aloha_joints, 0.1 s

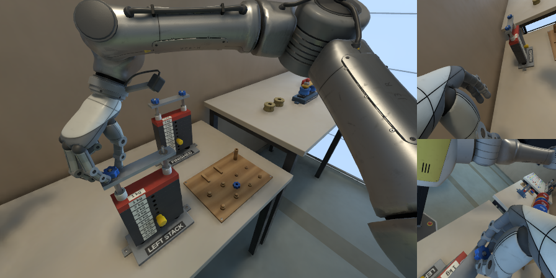R joints 112 33 -74 101 143 -65 -52, 432 135 306, 0 -1 -100, -73 68 -1, 19, tips 15 30 134, 26 65 136, 7 66 135, -11 44 63. L joints 100 106 -76 119 110 -64 12, 535 418 372, -1 0 -100, -91 42 0, 62, tips 12 -12 134, 26 -90 135, 7 -90 135, -11 -43 71. Torso joints 617. Base. Head -11 36. Camera 141 -14 572, 79 -15 -59, -19 -98 0
[1.738, 1.851, -1.324, 2.079, 1.913, -1.126, 0.218, 0.60, 0.012, -0.012, 0.134, 0.026, -0.090, 0.135, 0.007, -0.090, 0.135, -0.011, -0.043, 0.071, 1.946, 0.577, -1.295, 1.755, 2.496, -1.128, -0.913, 0.19, 0.015, 0.030, 0.134, 0.026, 0.065, 0.136, 0.007, 0.066, 0.135, -0.011, 0.044, 0.063, 0.617, 0.000, 0.000, 0.000, -0.191, 0.625]

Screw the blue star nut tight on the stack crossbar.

[1.738, 1.851, -1.324, 2.077, 1.913, -1.127, 0.216, 0.59, 0.012, -0.012, 0.134, 0.026, -0.090, 0.135, 0.007, -0.091, 0.135, -0.011, -0.043, 0.071, 2.130, 0.699, -1.523, 1.980, 2.395, -0.692, -0.425, 0.05, 0.017, 0.051, 0.128, 0.024, 0.054, 0.132, 0.007, 0.057, 0.131, -0.011, 0.045, 0.061, 0.617, 0.000, 0.000, 0.000, -0.191, 0.625]
